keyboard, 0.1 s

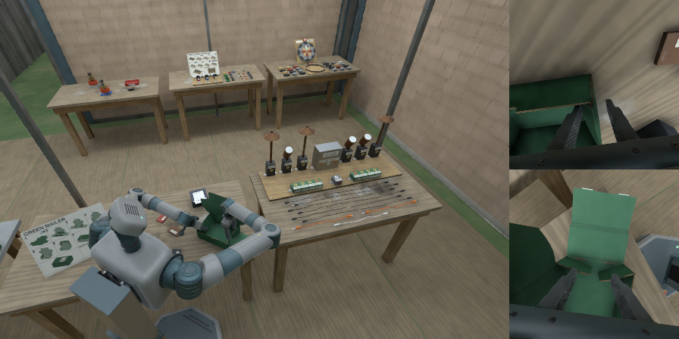R -161 1387 1007, 0 100 0, -44 0 -90, 69. L -364 1425 1076, 21 88 42, -90 0 44, 49. Base. Camera 1474, -1 65 76, 100 1 0

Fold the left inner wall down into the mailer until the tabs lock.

L> x1
